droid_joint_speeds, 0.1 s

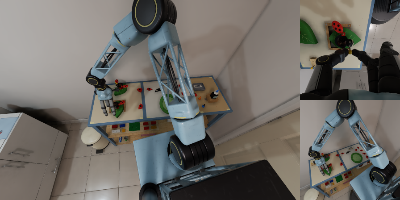R joints -5 44 42 111 -42 46 -100, 542 357 1018, -4 -5 -100, -99 15 3, 7, tips 0 -16 175, 30 102 174, 0 14 178, -30 95 177. Torso joints 634. Camera 8 186 1773, 53 -14 -83, -25 -97 0

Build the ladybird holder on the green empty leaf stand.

[0.00, 0.00, 0.00, 0.00, 0.00, 0.00, 0.00, 1.00, 0.000, 0.000, 0.000, 0.000, 0.000, 0.000, 0.000, 0.000, 0.000, 0.000, 0.000, 0.000, 0.000]
